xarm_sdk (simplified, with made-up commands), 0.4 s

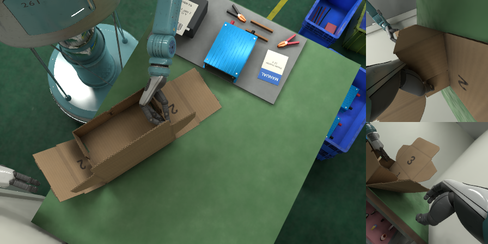R 483 -269 100, 37 41 -83, 57 61 55, 44, tips 16 17 124, 21 77 125, 4 76 125. L 463 157 62, 91 15 -39, -16 99 0, 0, tips 15 -38 124, 21 -50 125, 4 -51 124. Base. Camera 754 96 1408, -19 8 -98, 40 92 0
right.set_servo_cartesian([483.3, -268.8, 100.4, 146.5, -0.5, 136.9])
right.set_gripper_position(391)
right.move_thumb(15.5, 17.1, 124.1)
right.move_index(21.0, 76.6, 125.5)
right.move_middle(4.0, 76.1, 125.3)
left.set_servo_cartesian([462.9, 156.7, 62.0, -179.6, 67.2, -170.2])
left.set_gripper_position(0)
left.move_thumb(15.1, -38.0, 124.4)
left.move_index(21.2, -49.6, 125.4)
left.move_middle(3.9, -50.6, 124.2)
base.move(0.0, 0.0, 0.0)

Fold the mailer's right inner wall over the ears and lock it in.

right.set_servo_cartesian([481.0, -221.2, 94.7, 142.2, 0.1, 139.4])
right.set_gripper_position(394)
right.move_thumb(15.5, 16.7, 124.1)
right.move_index(21.0, 76.1, 124.8)
right.move_middle(4.0, 76.7, 125.3)
left.set_servo_cartesian([462.4, 158.1, 55.1, -180.7, 67.9, -171.0])
left.set_gripper_position(2)
left.move_thumb(21.1, -69.0, 110.4)
left.move_index(18.4, -27.7, 114.4)
left.move_middle(4.5, -43.7, 120.8)
base.move(-0.1, 0.0, 0.0)
